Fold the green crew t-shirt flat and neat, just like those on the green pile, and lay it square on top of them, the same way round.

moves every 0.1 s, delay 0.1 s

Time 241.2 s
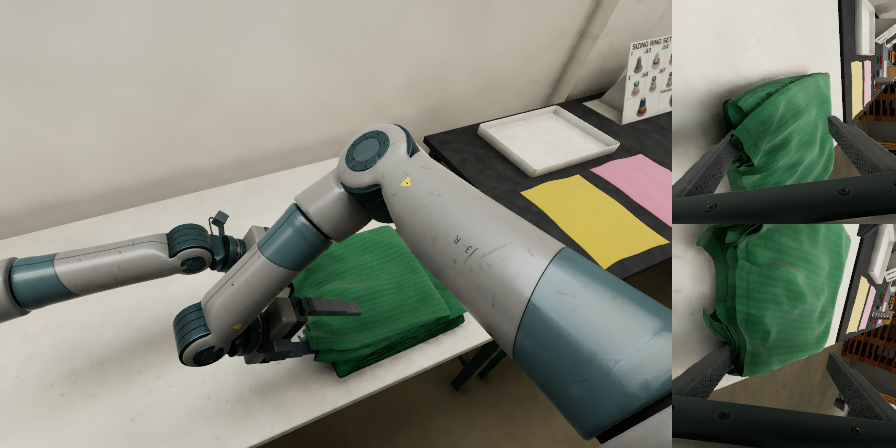C548 R499659316572562530557422524120e513571327 L482660356572562531557421524120e362599294 E500548

R506500487 L494499515
R506499486 L494498516
R506499486 L494499516
R506499486 L495498516
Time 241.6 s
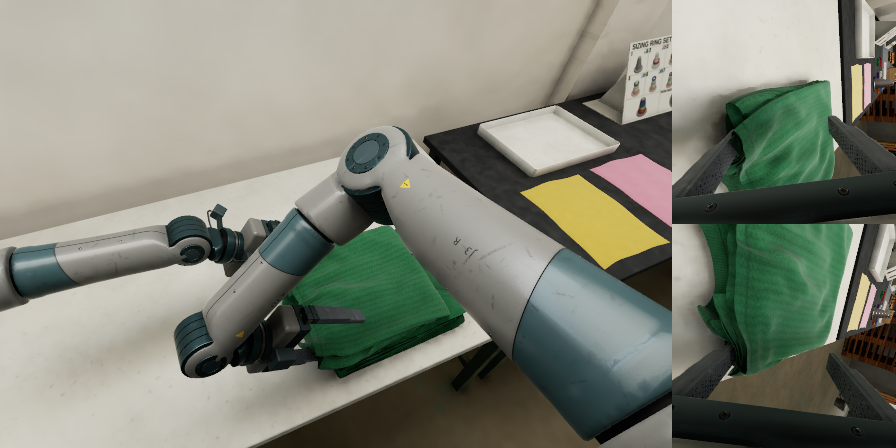C548 R500660313572562531557422524120e513572327 L480660361573562530557421524120e363596297 E500548

R506500486 L494499516501500500500
R506500486 L494499516
R506500487 L494499515
R505499489 L496498513
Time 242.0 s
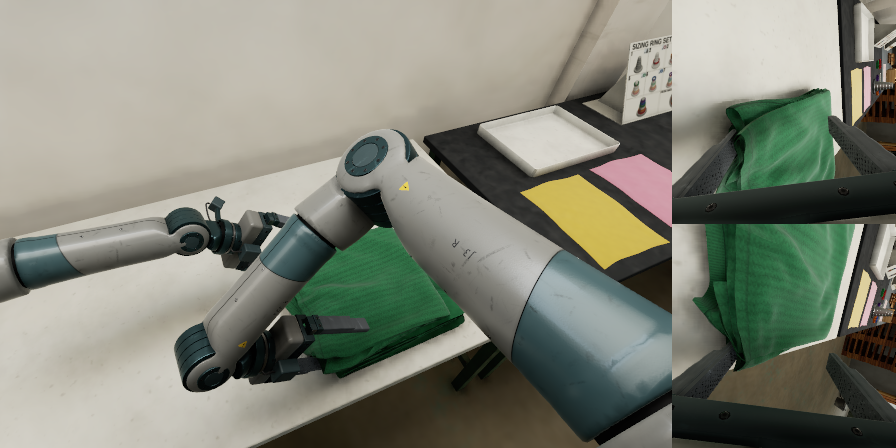C548 R502660308572562531557422524120e513573327 L478660367573561531557421523120e363594298 E500548

R504499491 L497498509500500500500
L498499505
hold
hold
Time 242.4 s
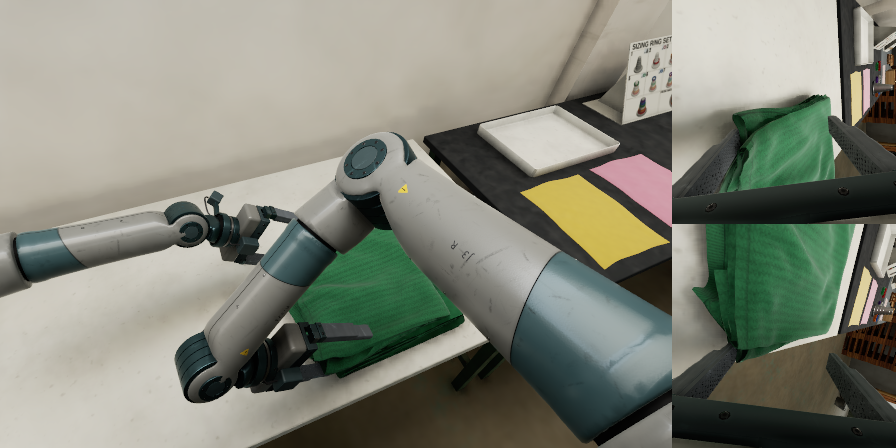C548 R503660306572562531557422524120e513574327 L477659370573561531557421524120e364594299 E500548

R501499499499500501500
hold
hold
R501500499500500500500
